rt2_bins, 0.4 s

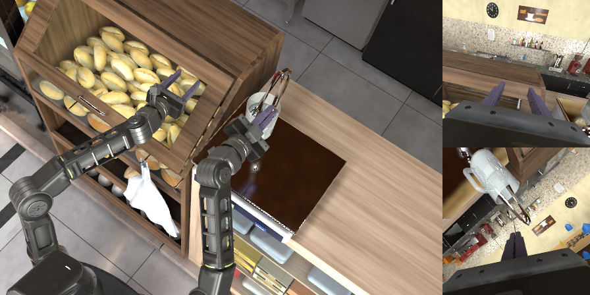R 676 -104 728, 98 1 -19, 8 89 45, 2. L 715 205 548, 97 10 -24, 9 -99 -6, 58. Camera -39 -377 1924, 41 23 -88, 60 -80 7

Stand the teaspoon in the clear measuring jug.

0 132 155 121 78 122 146 248 128 128 128 128 128 128 120
